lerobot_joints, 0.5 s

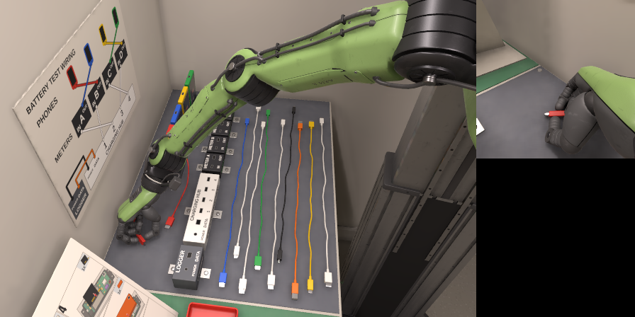R joints -36 52 43 26 106, 170 -645 0, 34 25 -91, 59 -80 0, 4, tips 18 33 106, 18 61 108, 7 43 75, -10 40 66. Torso joints 849. Base. Camera 581 -275 824, -66 -21 -73, -30 95 0
{"j1.pos": -35.6, "j2.pos": 52.2, "j3.pos": 42.9, "j4.pos": 25.9, "j5.pos": 105.9, "grip.pos": 5, "thumb_x.pos": 17.5, "thumb_y.pos": 32.8, "thumb_z.pos": 106.4, "index_x.pos": 18.0, "index_y.pos": 60.9, "index_z.pos": 108.0, "middle_x.pos": 6.5, "middle_y.pos": 43.5, "middle_z.pos": 74.6, "ring_x.pos": -10.0, "ring_y.pos": 39.8, "ring_z.pos": 65.8, "t1.pos": 849.5, "forward.pos": 0.0, "left.pos": 0.0, "turn_left.pos": 0.0}

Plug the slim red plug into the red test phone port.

{"j1.pos": -36.5, "j2.pos": 52.8, "j3.pos": 43.5, "j4.pos": 26.4, "j5.pos": 106.3, "grip.pos": 4, "thumb_x.pos": 18.3, "thumb_y.pos": 32.6, "thumb_z.pos": 106.0, "index_x.pos": 17.6, "index_y.pos": 61.4, "index_z.pos": 108.0, "middle_x.pos": 6.5, "middle_y.pos": 43.5, "middle_z.pos": 74.8, "ring_x.pos": -10.0, "ring_y.pos": 39.8, "ring_z.pos": 65.9, "t1.pos": 849.5, "forward.pos": 0.0, "left.pos": 0.0, "turn_left.pos": 0.0}
